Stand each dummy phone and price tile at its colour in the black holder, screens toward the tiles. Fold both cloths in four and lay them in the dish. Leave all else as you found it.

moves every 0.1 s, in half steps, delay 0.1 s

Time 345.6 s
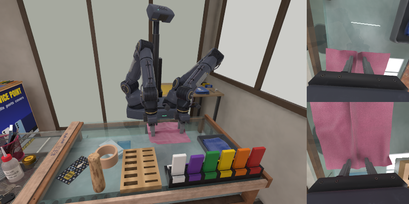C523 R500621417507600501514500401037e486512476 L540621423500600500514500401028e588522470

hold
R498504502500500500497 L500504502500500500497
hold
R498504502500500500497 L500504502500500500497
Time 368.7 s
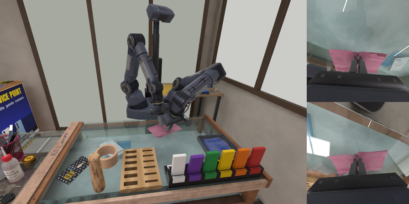C523 R515618432519594471584500555004e472502487 L522618422482594529416501445004e588540455

R498458502 L498460502
R498460502 L498460502
R498468502 L498466502
R500476502 L498476502
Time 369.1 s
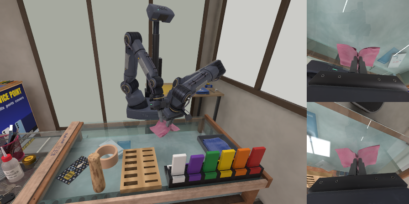C523 R515610432519594471584500555004e467500491 L522610422482594529416500445004e588537457

L500488502
hold
R498500502
hold
R498496502 L498498502
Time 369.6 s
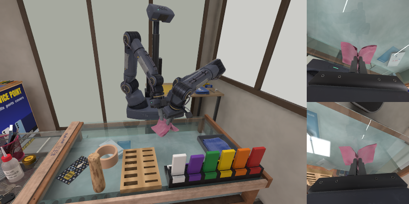C523 R515608432519594471584500555004e465499492 L522608422482594529416501445004e588535458

R498486502 L498486502
R500472500500498502500 L500472502500498500500
R500456500500496502500 L502456500498496502500
R502448500498494502500 L504448499498494502500
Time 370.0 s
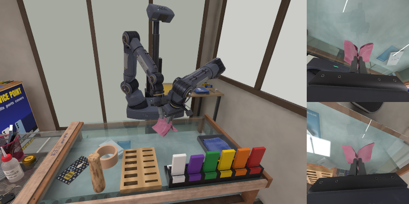C523 R515604432519594472583500556004e464499493 L522604422481594529417500445004e588534458

R504448499498494502500 L506448499498494502500
R507454495498492502500 L510454498498492502500
R514462489497490505500 L517460495497488505500
R522464484495486507500 L528464489495486507500
